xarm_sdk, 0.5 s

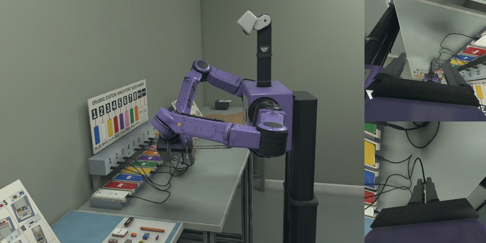R 421 -1 115, 2 -5 -100, -94 -34 0, 11. L 398 330 240, -12 -56 -82, 98 -21 0, 94. Base. Camera 261 1574 691, 9 -97 -24, -100 -8 -5
right.set_servo_cartesian([420.6, -0.6, 115.3, 180.0, -3.2, -70.0])
right.set_gripper_position(98)
left.set_servo_cartesian([397.8, 330.1, 240.2, -179.9, 35.1, 77.8])
left.set_gripper_position(850)
base.move(0.0, 0.0, 0.0)

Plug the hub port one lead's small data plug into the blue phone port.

right.set_servo_cartesian([450.1, 15.2, 110.0, 179.9, -0.2, -116.6])
right.set_gripper_position(0)
left.set_servo_cartesian([397.7, 330.1, 240.1, -179.9, 35.2, 77.8])
